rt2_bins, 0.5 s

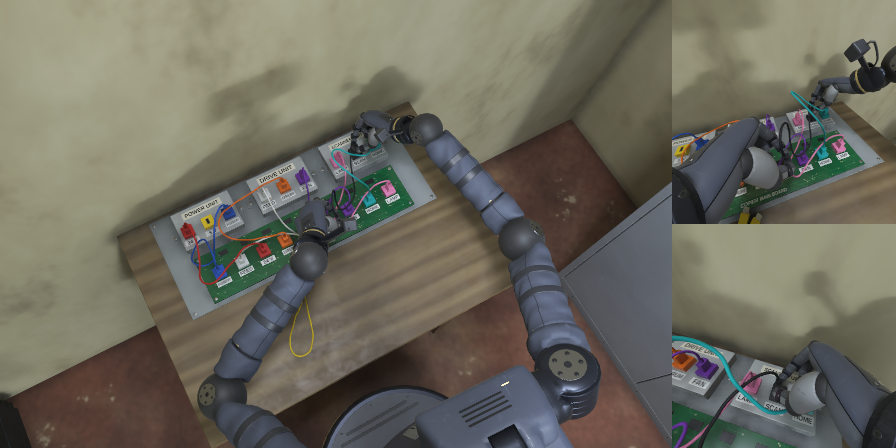R 757 -203 82, 3 47 -88, 100 -5 0, 3, tips 15 34 124, 16 59 125, 7 45 63, -10 43 56, -22 42 51. L 593 -55 146, 0 -56 -83, -100 0 -1, 2, tips 15 -35 124, 16 -60 125, 7 -45 62, -10 -43 56, -22 -42 51. Base. Camera 152 223 1489, 30 -19 -94, -47 -88 3

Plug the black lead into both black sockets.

0 129 128 123 127 122 133 255 128 128 128 128 128 128 128 128 128 128 128 128 128 128 128 128 128 128 128 128 128 255 128 128 128 128 128 128 128 128 128 128 128 128 128 128 128 128 128 128
